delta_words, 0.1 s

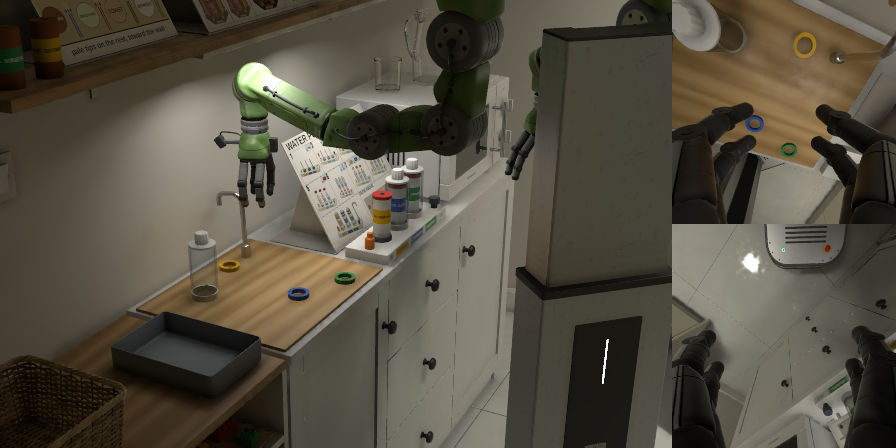R 473 717 2096, 0 100 0, -96 0 -27, 126, tips 18 -74 147, 18 74 147, -18 74 147, -18 -74 147. L -178 736 1984, 1 100 0, 17 0 99, 59, tips 19 38 146, 18 -38 147, -18 -37 146, -18 37 147. Base. Camera 1749, 0 38 93, 100 1 0

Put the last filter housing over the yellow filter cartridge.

R right 0 L left 40 down 2 near 31 ccw 10 open 1t500500500i500500500m500499500r500500500 B500500500
